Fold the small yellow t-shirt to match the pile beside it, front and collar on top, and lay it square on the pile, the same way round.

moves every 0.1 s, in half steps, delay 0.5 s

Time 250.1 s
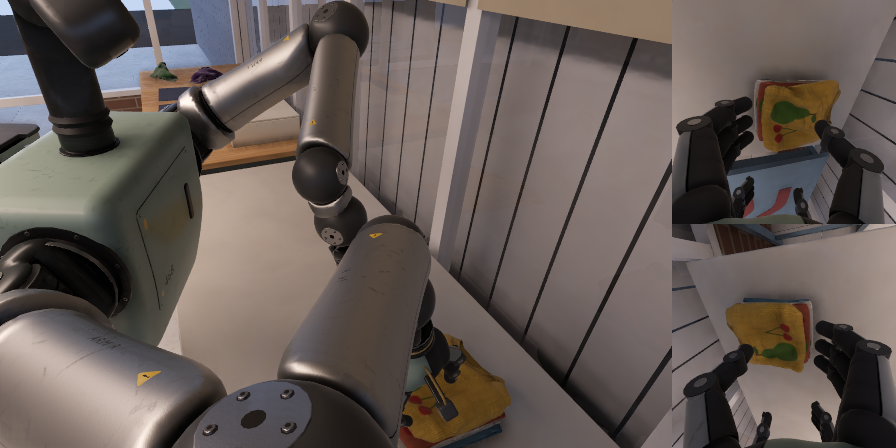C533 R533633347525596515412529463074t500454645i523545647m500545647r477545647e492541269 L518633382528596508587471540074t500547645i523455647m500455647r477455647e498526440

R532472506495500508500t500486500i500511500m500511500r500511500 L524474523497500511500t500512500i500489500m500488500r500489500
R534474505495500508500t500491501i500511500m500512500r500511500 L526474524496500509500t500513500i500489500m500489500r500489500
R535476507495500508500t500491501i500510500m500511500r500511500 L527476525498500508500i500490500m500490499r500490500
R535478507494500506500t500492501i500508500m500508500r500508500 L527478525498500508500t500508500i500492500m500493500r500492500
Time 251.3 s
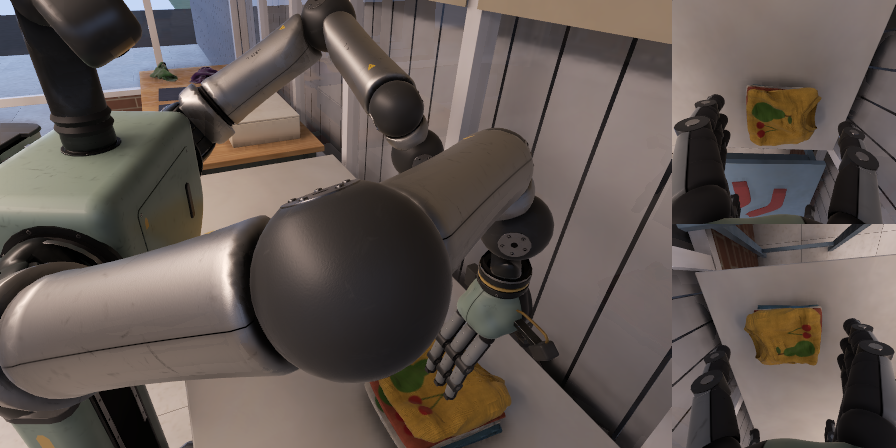C533 R553618350507600503408508460126t500426645i523574647m500574647r477574647e498531293 L533618395507600502591493540126t500575645i523426647m500426647r477426647e493525456

hold
hold
hold
hold
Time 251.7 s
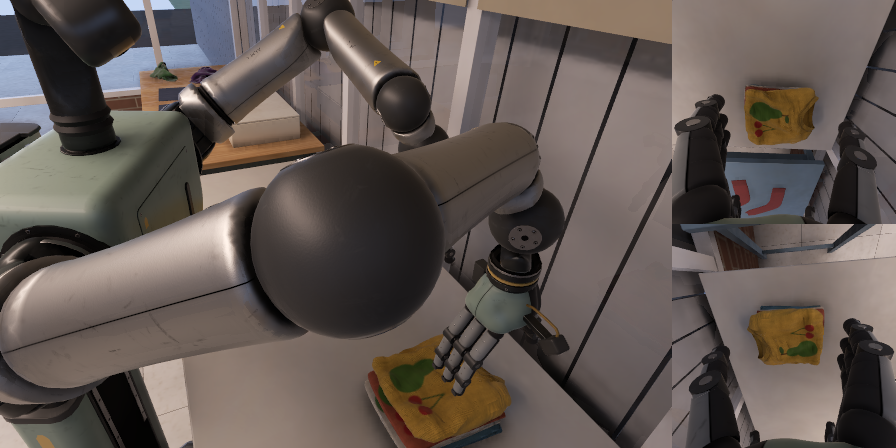C533 R554618350507600503408507460126t500425645i523574647m500574647r477574647e498529295 L535618396507600502591493540126t500576645i523426647m500426647r477426647e493525457

L497498499501500502500
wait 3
Rt500502500i500498500m500499500r500499500 L498500501499500498500t500498500i500502500m500502500r500502500
Rt500505500i500495500m500495500r500495500 Lt500495500i500505500m500505500r500505500
R497502502501500497500t500508500i500492500m500492500r500492500 L500502500501500497500t500492500i500508500m500508500r500508500
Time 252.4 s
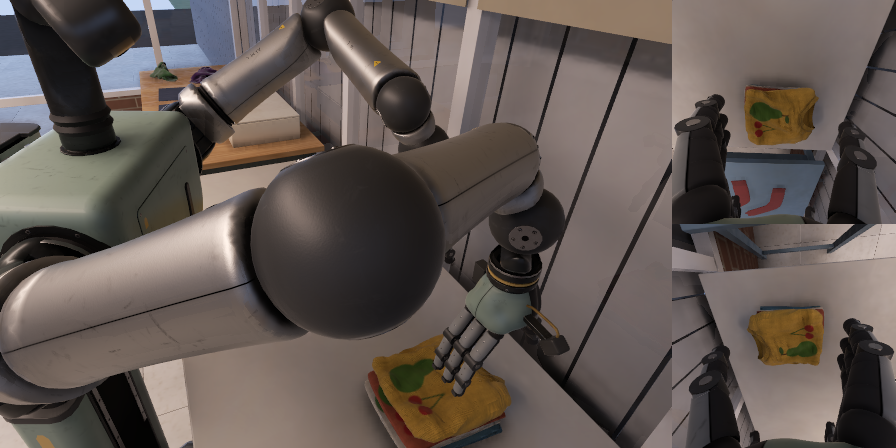C533 R554618350507600503408507460126t500425645i523574647m500574647r477574647e498529295 L535618396506600503591493540126t500576645i523426647m500426647r477426647e493524456

R498504504502500496500t500510499i500491499m500490499r500490499 L501504497502500496500t500490499i500509499m500509499r500510499
R499504503504500495500t500510499i500490499m500490499r500490499 L502504496501500494500t500491499i500510499m500510499r500510499
R500504504504500495500t500508500i500490500m500490500r500490500 L502504496501500494500t500492500i500510500m500510500r500510500
R500506507503500493500t500506500i500490500m500490500r500490500 L505506497500500493500t500493500i500510500m500510500r500510500
